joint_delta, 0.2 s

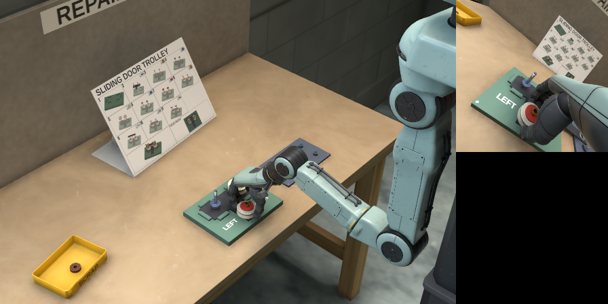R joints -1 -9 116 -1 -69 2, 518 24 42, 2 0 -100, 100 -2 2, 50, tips 20 21 148, 31 90 150, 8 90 150, -13 48 74. Torso joints 778. Base. Camera -397 1163 1390, 52 -59 -62, -75 -66 1

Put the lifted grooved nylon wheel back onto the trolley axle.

R500500501500499500486t501514498i499493499m500493498r500501497
